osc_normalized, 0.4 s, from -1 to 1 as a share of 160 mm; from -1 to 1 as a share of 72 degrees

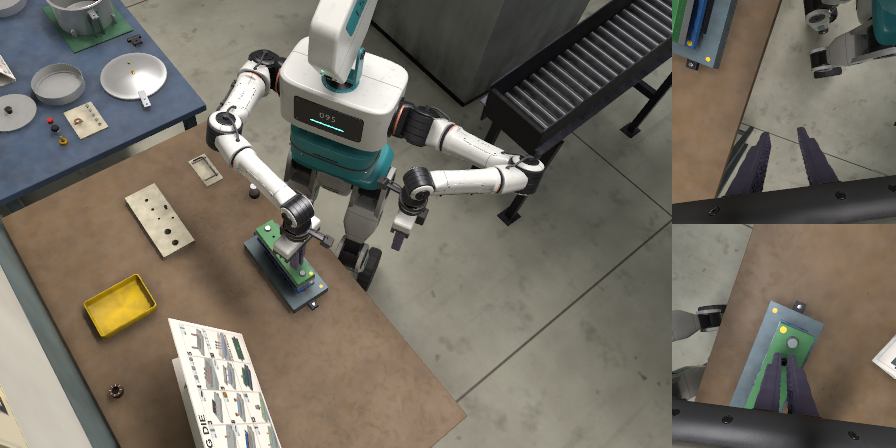R 490 68 134, 0 0 -100, 96 -27 0, 9. L 331 300 182, 0 0 -100, -100 1 0, 40. Base. Camera 1100 339 1453, -50 -14 -86, -39 92 7

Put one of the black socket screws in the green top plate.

[0.000, 0.002, -0.006, 0.000, -0.002, -0.153, 1.00, 0.000, 0.000, 0.000, 0.000, 0.000, 0.000, 0.37, 0.000, 0.000, 0.000]
